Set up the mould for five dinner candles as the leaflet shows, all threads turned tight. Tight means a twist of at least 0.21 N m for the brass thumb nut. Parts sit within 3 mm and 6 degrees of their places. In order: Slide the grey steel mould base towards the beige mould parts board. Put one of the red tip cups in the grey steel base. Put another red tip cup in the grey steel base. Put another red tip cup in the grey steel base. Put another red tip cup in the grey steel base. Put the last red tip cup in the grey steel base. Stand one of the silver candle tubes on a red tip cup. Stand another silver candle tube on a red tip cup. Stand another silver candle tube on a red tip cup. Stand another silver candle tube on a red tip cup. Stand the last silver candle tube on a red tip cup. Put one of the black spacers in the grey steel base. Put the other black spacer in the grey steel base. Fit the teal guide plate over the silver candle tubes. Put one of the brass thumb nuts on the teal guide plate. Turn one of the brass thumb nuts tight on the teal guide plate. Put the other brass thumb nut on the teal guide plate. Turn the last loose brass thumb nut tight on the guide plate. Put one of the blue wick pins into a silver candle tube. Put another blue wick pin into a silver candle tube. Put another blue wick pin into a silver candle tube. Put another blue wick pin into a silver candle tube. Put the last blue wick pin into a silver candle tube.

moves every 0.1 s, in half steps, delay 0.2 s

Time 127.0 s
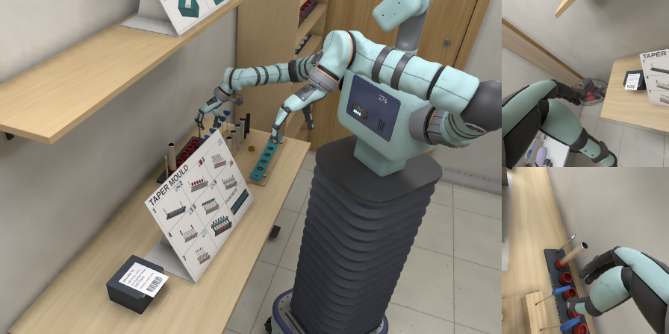C537 R474718596499600499407499464032t512517605i517562606m503562605e557680645 L526628451501600500586499550081t513510603i518411604m503410605e607591420

R563548512502488499500
R536544507
R515530503
R504514500
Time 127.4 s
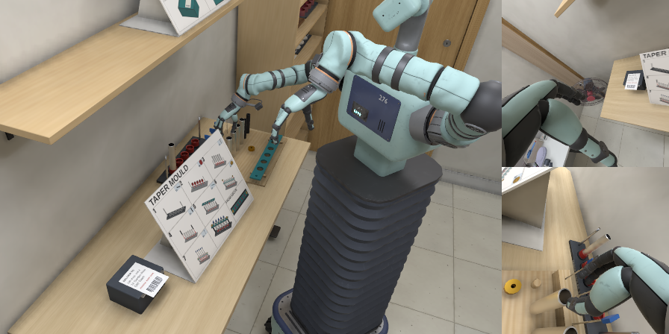C537 R487728599500600500411500455032t512517605i517562606m503562605e571683646 L526628451500600500586500550081t513510603i518411604m503410605e607591420

hold
hold
hold
R503504498
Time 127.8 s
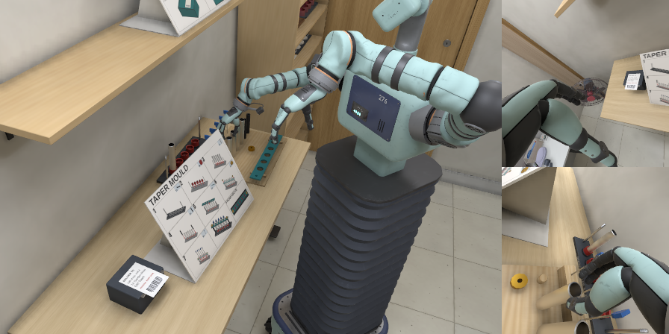C537 R487731599500600500410500456032t512517605i517562606m503562605e572683645 L526628451501600500586499550081t513510603i518411604m503410605e607591420

R503512498
R503514498
R502514499t500503500i500496500m500497500
R502510499t500506500i500494500m500495500
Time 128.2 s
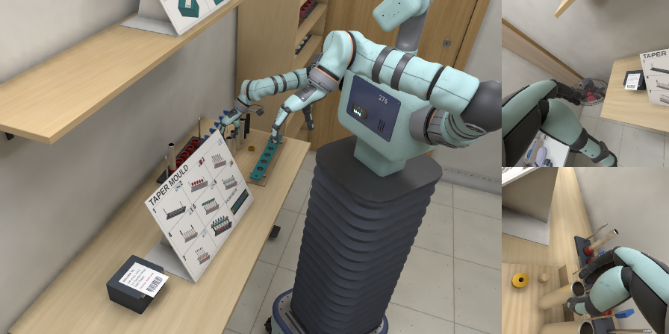C537 R488733599500600500410500455032t512517605i517562606m503562605e572685644 L526628451500600500586500550081t513510603i518411604m503410605e607591420

R502504499i500494500
Rt500505500i500494500m500495500
Rt500505500i500494500m500495500
Rt500499500i500499500m500495500
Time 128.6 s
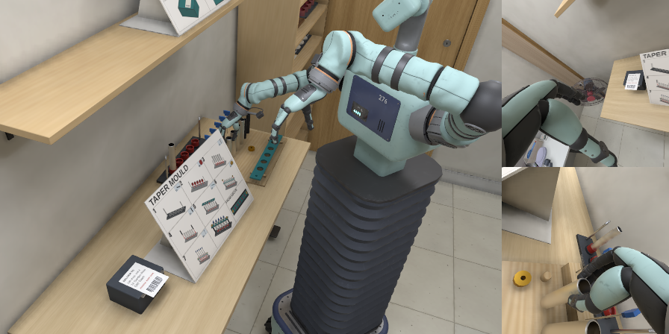C537 R488735599500600500410500455022t512522605i517556606m503557605e573686644 L526628451501600500586500550081t513510603i518411604m503410605e607591420

R502494499m500495500
R502482499t501506498i500494498m501499499
R502468499t501514497i500490498m501499499
R504458500t501513497i500492498
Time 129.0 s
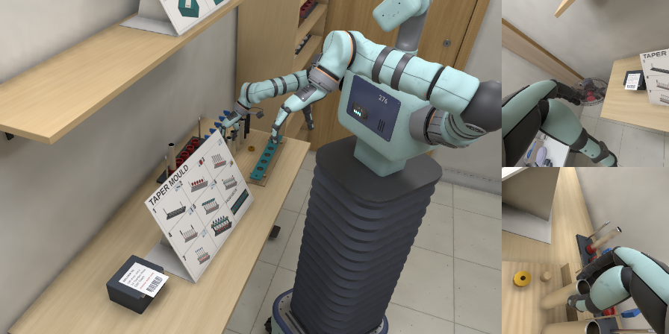C537 R487734599500600500410500456021t512520605i518554606m503553606e572685644 L526628451501600500586500550081t513510603i518411604m503410605e607591420

R504456500t501513497i500492498m500497499
R502470499t502513496i499490496m500496498
Rt502515496i499489496m500495498
R502494499t502516495i499488496
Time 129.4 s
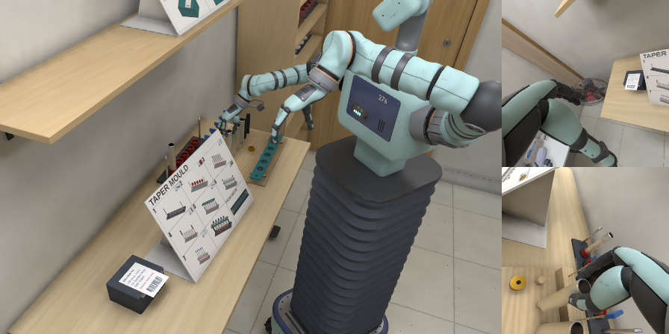C537 R488727599500600500410500456018t512523604i518553606m503554605e571681647 L526628451501600500586500550081t513510603i518411604m503410605e607591420

Rt502517495m500495498
Re507514491
Re515546470
Re519572449
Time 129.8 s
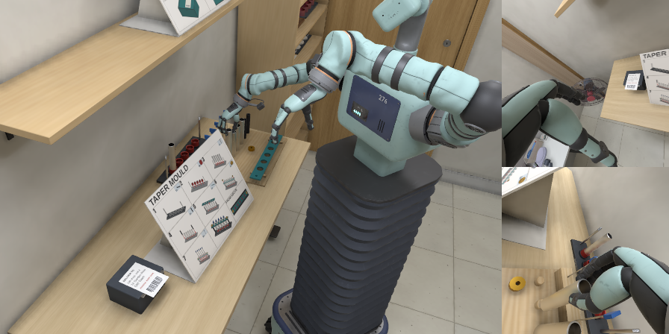C537 R488726599500600500410500456017t512523604i519552606m503554605e572682646 L526628451501600500586500550081t513510603i518411604m503410605e607591420

Re517582434
R502496499e511578424
Re505572418
Re498566413
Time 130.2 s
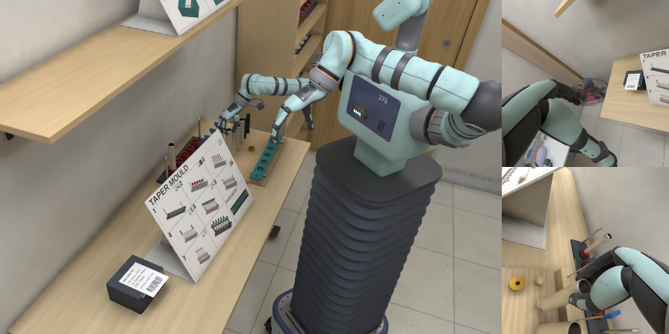C537 R488726599500600500410500455017t512523604i519552606m503554605e575699632 L526628451501600500586500550081t513510603i518411604m503410605e607591420

Re493554421
hold
hold
hold
